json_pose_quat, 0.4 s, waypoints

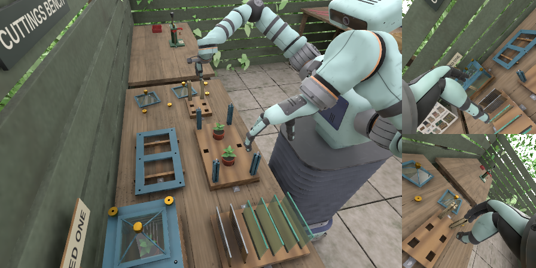R 524 -376 207, 0 0 -100, 2 -100 0, 33, tips 13 17 104, 20 62 105, 6 63 105. L 497 257 379, 0 0 -100, -100 0 0, 81, tips 13 10 103, 18 -89 104, 3 -90 105. Base. Camera 700 526 690, -14 -71 -69, -98 20 -1
{"right": {"position": [0.524, -0.376, 0.207], "rotation": [0.000, 1.000, 0.009, -0.001], "gripper": 0.033, "thumb": [0.013, 0.017, 0.104], "index": [0.020, 0.062, 0.105], "middle": [0.006, 0.063, 0.105]}, "left": {"position": [0.497, 0.257, 0.379], "rotation": [0.000, -0.707, 0.707, -0.001], "gripper": 0.081, "thumb": [0.013, 0.010, 0.103], "index": [0.018, -0.089, 0.104], "middle": [0.003, -0.090, 0.105]}, "base": [0.000, 0.000, 0.000]}

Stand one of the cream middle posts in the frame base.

{"right": {"position": [0.564, -0.444, 0.196], "rotation": [0.000, 1.000, 0.005, 0.003], "gripper": 0.034, "index": [0.020, 0.063, 0.105]}}
